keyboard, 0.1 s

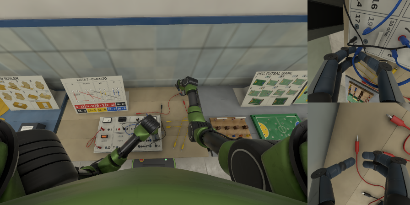R 226 859 557, 8 100 5, 53 0 -85, 14, tips 0 -16 129, 12 15 131, -12 15 131. L 19 796 163, 19 91 -36, -8 38 92, 0, tips 0 6 143, 12 -14 148, -12 -1 143. Base. Head 0 62. Camera 905, 0 88 47, 100 0 0

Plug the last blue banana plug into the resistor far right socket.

R> f1 w1 e1 j1 x1
